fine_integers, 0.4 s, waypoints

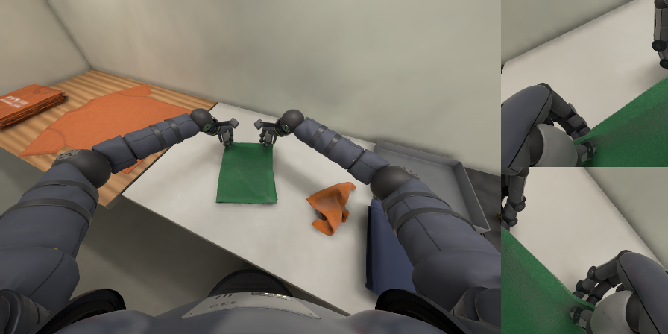R 653 -62 54, -5 17 -98, 98 22 -1, 3, tips 18 40 123, 24 58 125, 4 57 125, -13 52 122, -28 53 109. L 664 88 51, -5 -17 -98, -98 22 1, 2, tips 14 -40 123, 16 -58 126, 3 -56 125, -12 -51 121, -28 -52 109. Base. Head 0 52. Camera 126 0 568, 62 0 -78, 0 -100 0
65330,-6230,5420,-18760,-23318,-1471,283,1809,3994,12315,2439,5830,12533,443,5724,12499,-1271,5216,12189,-2763,5348,10920,66358,8803,5145,18751,-23328,1507,218,1395,-4000,12266,1581,-5819,12561,330,-5617,12490,-1230,-5061,12148,-2806,-5208,10890,0,0,0,0,9007

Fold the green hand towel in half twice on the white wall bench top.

64937,-6295,7533,-19388,-24155,-2943,0,2004,7165,10623,1987,3946,11692,474,4815,12046,-1268,5187,12181,-2749,5421,10920,65997,9075,7306,19318,-24197,2968,0,1896,-6997,10657,2001,-3598,11631,429,-4529,11998,-1219,-4984,12119,-2798,-5204,10891,3,0,-5,-8,9006
